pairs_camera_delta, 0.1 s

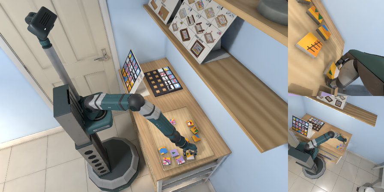R 326 419 1204, 9 87 49, 99 -11 1, 30, tips 15 14 125, 15 76 125, 7 44 72. Base. Camera 1227, -6 -65 -76

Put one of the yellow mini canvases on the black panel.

position x=-2 y=-16 z=-16 grip=-15 thumb thumb_x=+0 thumb_y=+6 thumb_z=-1 index index_x=+1 index_y=-6 index_z=-1 middle middle_x=+0 middle_y=+0 middle_z=-3 | base forward=+0 left=+0 turn_left=+0.0
